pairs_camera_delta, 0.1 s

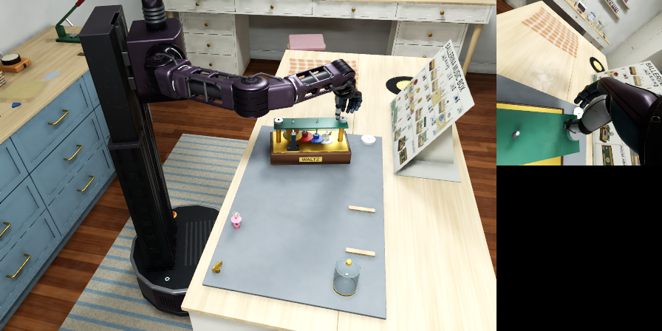R 293 -166 1247, 4 77 64, 53 -56 64, 34, tips 16 14 105, 18 60 106, 3 61 105, -11 61 102, -24 63 91. Base. Camera 1704, -5 -77 -64

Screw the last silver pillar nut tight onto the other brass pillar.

position x=+13 y=+0 z=+0 rotation rx=+0.1 ry=+0.0 rz=-0.1 grip=-6 thumb thumb_x=-5 thumb_y=+7 thumb_z=-1 index index_x=+0 index_y=+0 index_z=+0 middle middle_x=+0 middle_y=+0 middle_z=+0 ring ring_x=+0 ring_y=-1 ring_z=+0 little little_x=+0 little_y=+0 little_z=+0 | base forward=+0 left=+0 turn_left=+0.0
